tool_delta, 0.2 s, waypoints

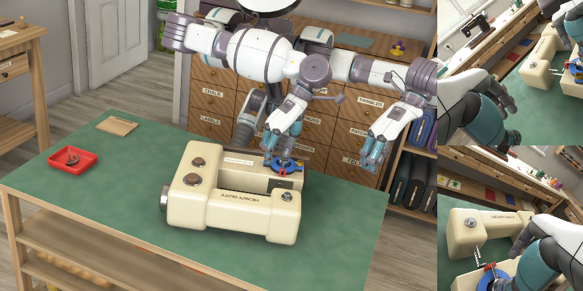R 226 719 1167, 0 100 0, -81 0 -59, 27, tips 21 25 154, 22 90 155, 9 54 93. L 469 671 1087, 0 100 1, 70 -1 72, 30, tips 22 -32 153, 34 -83 155, 9 -83 155. Base. Camera 874, 4 52 86, 100 -8 0

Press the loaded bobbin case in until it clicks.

R498476500497500500501t500500500i500500500m500500499 L500501499500500500499t500500500m500500500 B500500500
